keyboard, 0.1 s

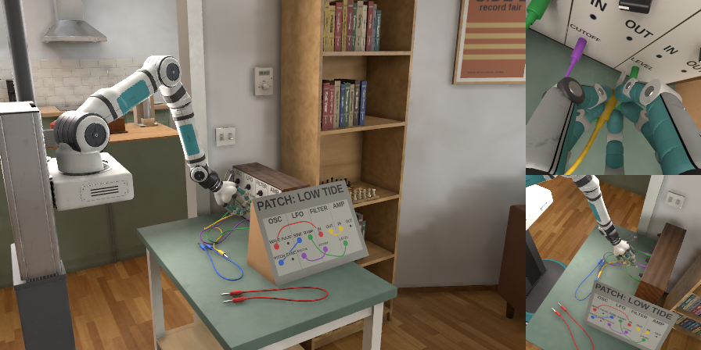R -80 608 1686, 66 70 27, 15 23 -96, 17, tips 0 -16 146, 15 -5 147, 9 13 147, -8 15 147, -16 -7 147. Base. Camera 735, 0 27 96, 100 1 0

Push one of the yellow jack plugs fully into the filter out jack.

> d6 f1 w3 q2 x1 ring -1 -1 -1 little 0 1 -1
